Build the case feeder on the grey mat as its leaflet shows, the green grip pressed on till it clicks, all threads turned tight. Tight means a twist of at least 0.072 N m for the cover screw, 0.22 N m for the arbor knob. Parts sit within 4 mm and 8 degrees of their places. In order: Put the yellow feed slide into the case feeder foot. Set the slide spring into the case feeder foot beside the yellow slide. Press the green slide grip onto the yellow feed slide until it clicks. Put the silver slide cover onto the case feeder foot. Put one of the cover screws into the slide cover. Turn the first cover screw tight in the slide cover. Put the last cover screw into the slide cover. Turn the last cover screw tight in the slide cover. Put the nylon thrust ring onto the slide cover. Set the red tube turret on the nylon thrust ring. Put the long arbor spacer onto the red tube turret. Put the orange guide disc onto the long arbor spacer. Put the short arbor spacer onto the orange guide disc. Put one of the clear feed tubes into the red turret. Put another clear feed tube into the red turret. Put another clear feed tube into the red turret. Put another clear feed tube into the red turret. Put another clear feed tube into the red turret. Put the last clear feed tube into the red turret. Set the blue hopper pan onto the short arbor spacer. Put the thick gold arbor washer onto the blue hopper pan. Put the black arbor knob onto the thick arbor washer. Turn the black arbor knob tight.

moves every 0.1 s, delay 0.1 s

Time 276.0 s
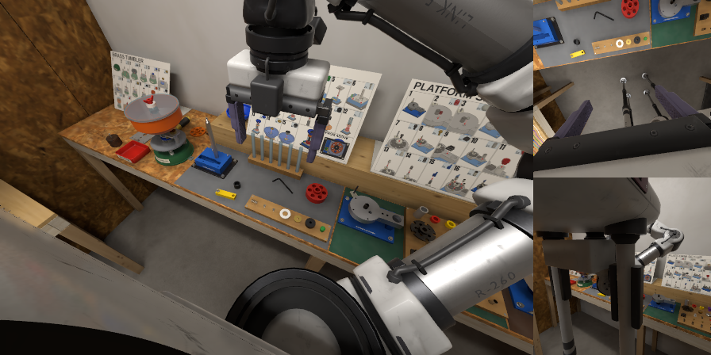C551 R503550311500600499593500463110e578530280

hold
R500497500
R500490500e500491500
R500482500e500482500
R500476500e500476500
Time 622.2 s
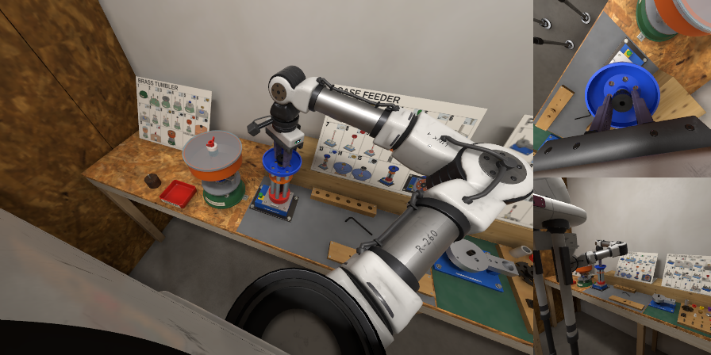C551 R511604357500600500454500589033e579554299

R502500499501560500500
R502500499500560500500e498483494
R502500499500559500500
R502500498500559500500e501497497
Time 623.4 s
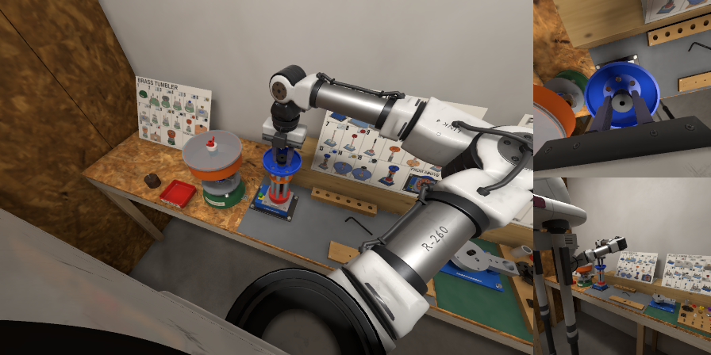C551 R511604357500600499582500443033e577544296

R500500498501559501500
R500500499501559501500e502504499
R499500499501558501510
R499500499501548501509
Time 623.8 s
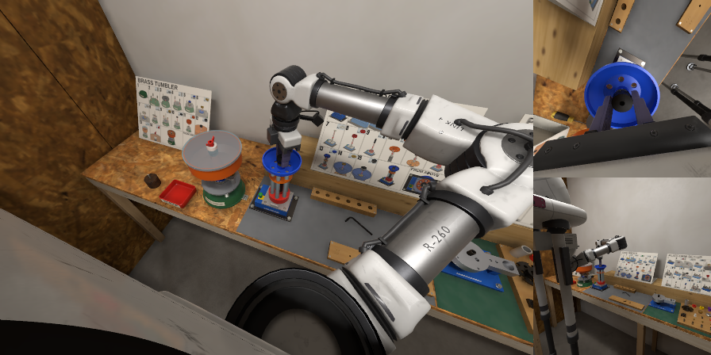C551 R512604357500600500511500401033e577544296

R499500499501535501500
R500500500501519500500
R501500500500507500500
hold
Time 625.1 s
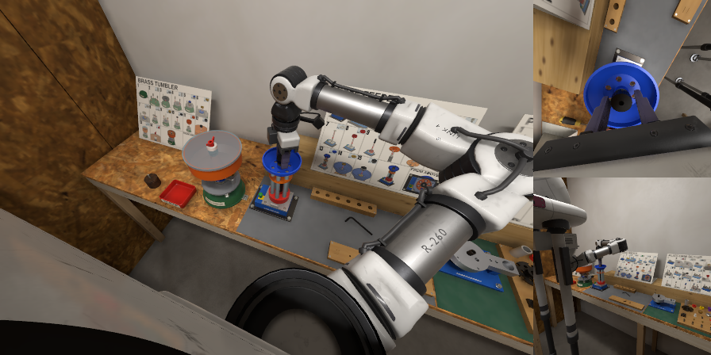C551 R511604357500600500541500409042e578549297

R500500500499440500500
R500501500499440500500e501513504
R500501500500441500500
R500500499500441499500
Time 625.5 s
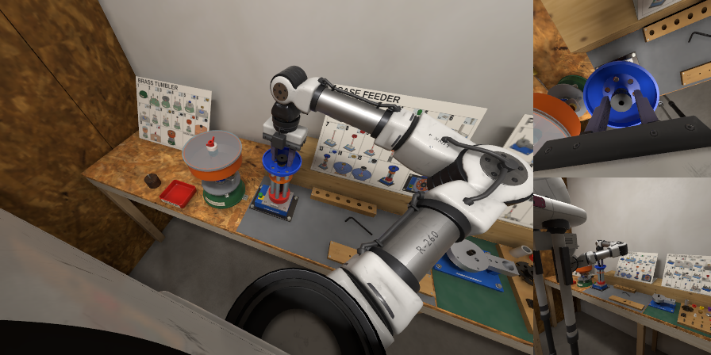C551 R512604357499600500596500471042e579556298

R500500499500440499500e500513504
R500500500500440500500
R501500500500441500500e500509502
R501500500500441499500e500495499
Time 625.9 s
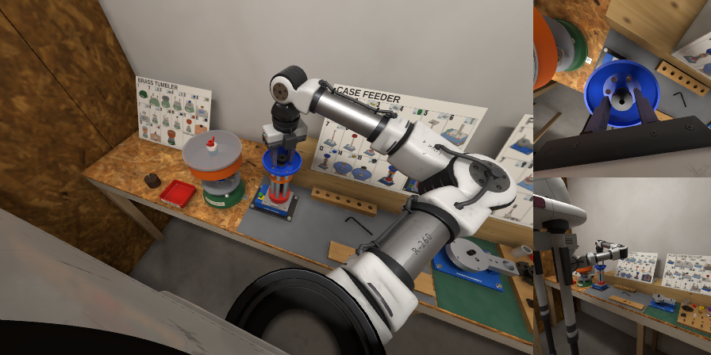C551 R511604357500600499590501544042e579560300

R500500501500440499500e500493499
R500500501500440499500
R500500501500440500500e500504501
R500500500500441500500e500494498
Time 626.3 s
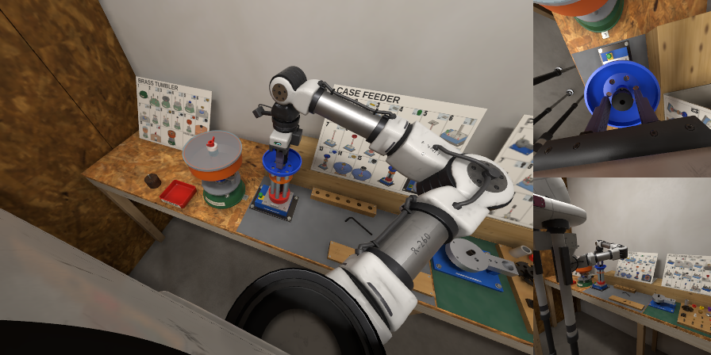C550 R512604357501600500526500596042e579561300

R500499500500441499500e500496499
R500500500500440499500
R500501501500440500500e500504501
R500501500500441500500e501493497
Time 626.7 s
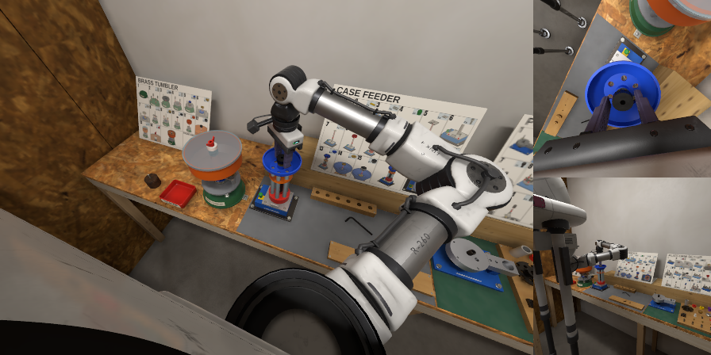C551 R512604357500600500436500577042e579561300

R500499500500441499500e500495499
R500500500500440499500
R500501500500440500500e500510502
R500500500500442500494e501494497
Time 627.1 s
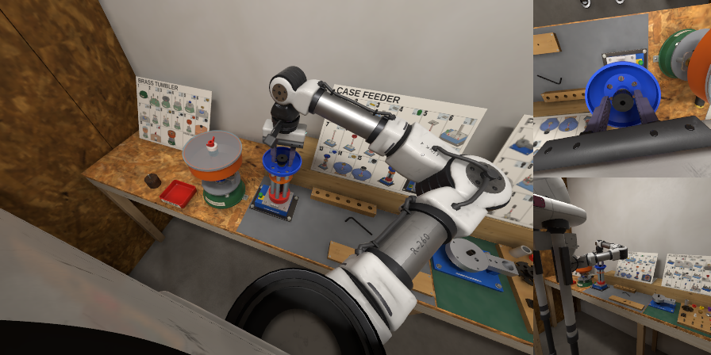C551 R512605357500600500400500503042e579562300

R500499500500452500500e500489497
R500499500500465500500
R500501500500481500494
hold
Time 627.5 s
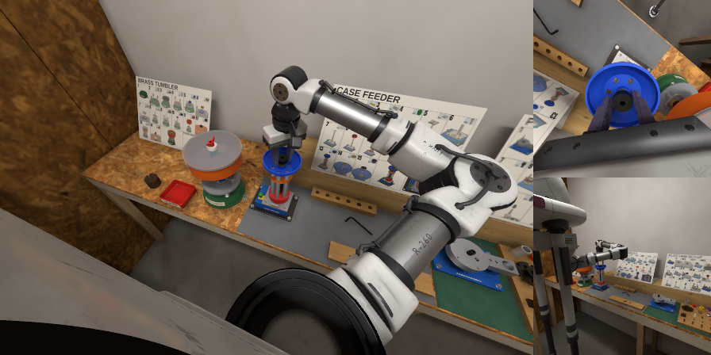C551 R511604357500600501411500454033e579560300

R500501500500499500494
hold
R500501500500501499494
hold
hold
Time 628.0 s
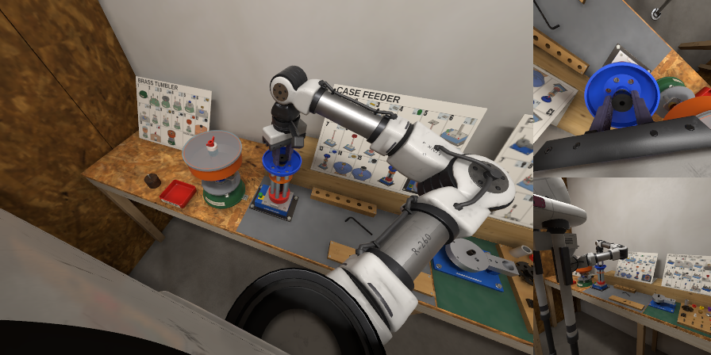C551 R511604357500600501412500452033e579561300

R501501500500512500500
R501501500500526500500e500493498
R501501500500542500500
R501501500500553500500e499486497
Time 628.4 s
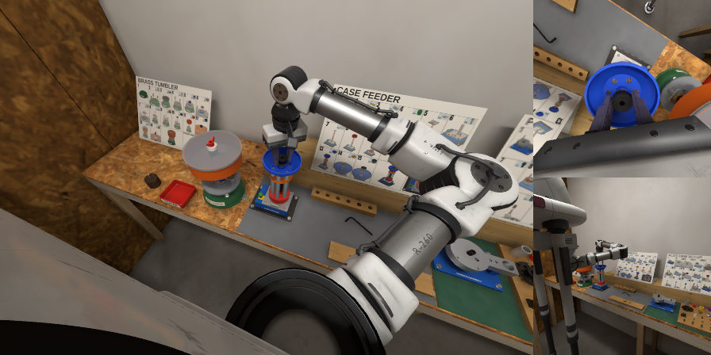C551 R511604357500600501404500474033e579560299

R501501500500558500500
R501501500500560500500e499485496
R501501500500560500500
R501501500500560501500e499484495
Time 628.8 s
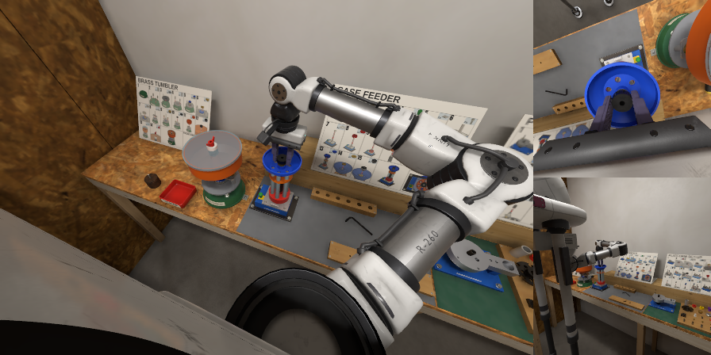C550 R511604357501600500421500561033e579552298

R501501500500560501500
R502501500501561500500e497481495
R502501499501561500500
R502501499501560500500e499491496
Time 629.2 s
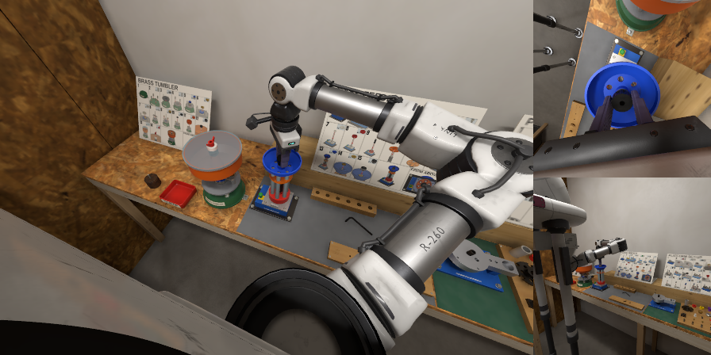C551 R511604357501600500494500600033e578546297

R502501499501560500500e501499498
R501501499501560500500
R501501499501560500500e502502499
R501500498500561500500
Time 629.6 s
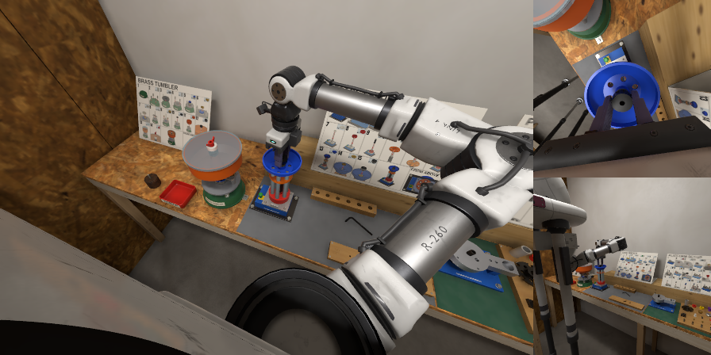C551 R511604357500600499571500571033e577545297

R501500498500561500500e501499498
R501500498500560500500e501501499
R501500498500560501500
R500500498500560501500e502502498
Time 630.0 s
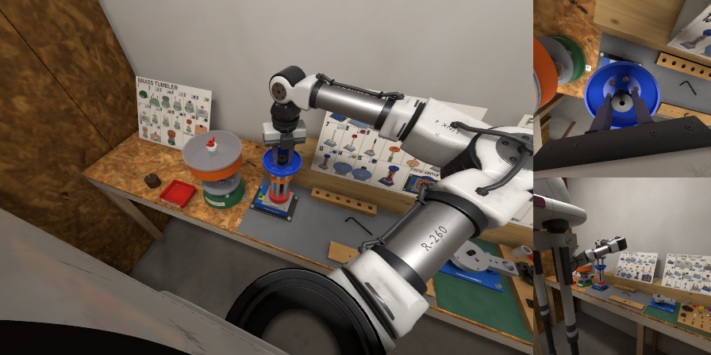C551 R511604357500600499600500493033e577545296

R500501498500560501500
R500500498500560501500e501498497
R500501498501560501500e502503499
R500501498501560501500
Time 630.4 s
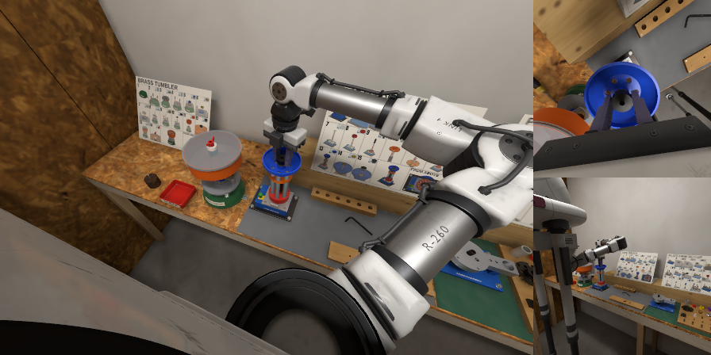C551 R512604357500600500560500420033e577545296

R500501499501560501500e502503499
R500500499500558501510
R500500499501549501500
R500500499501536500500
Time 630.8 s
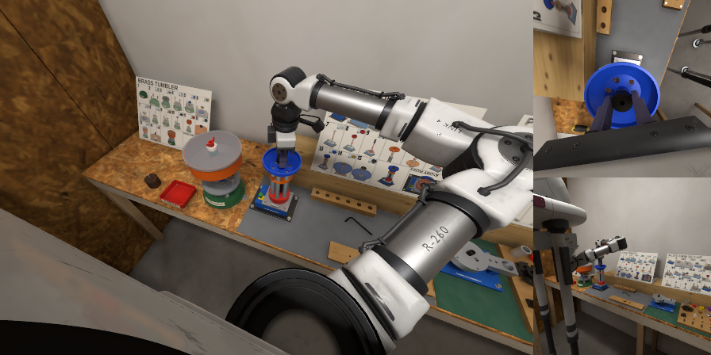C551 R511605357500600500493500400033e577545296

R500500499500519500500
R500500500500507500500
hold
hold
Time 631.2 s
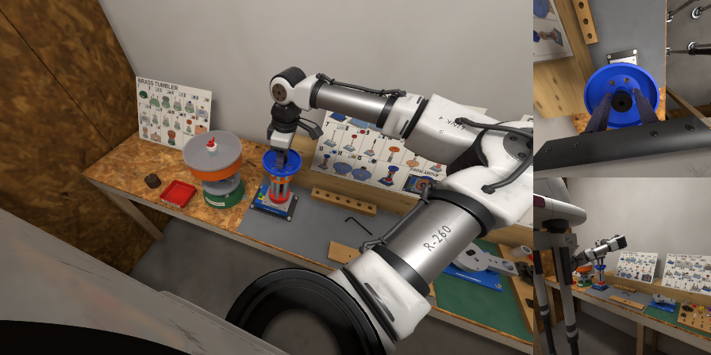C551 R512605357500600500469500405043e577542295

hold
hold
R500500499500488500500
R500500499500474500500
R500501500500459500500
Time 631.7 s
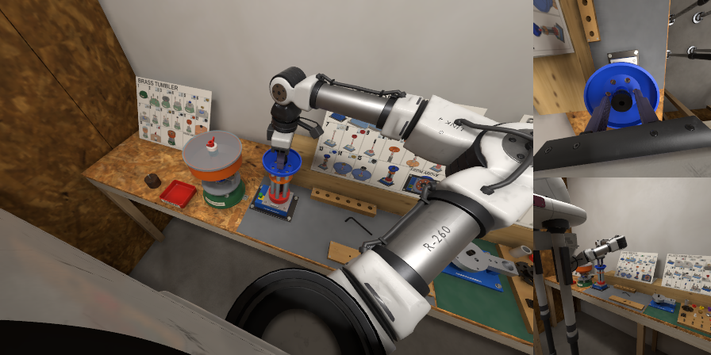C551 R512605357500600500485500401043e577544296

R500500500500448500500
R500500500500442500500e503517504
R500500500500441500500
R500500500500440499500e501514504
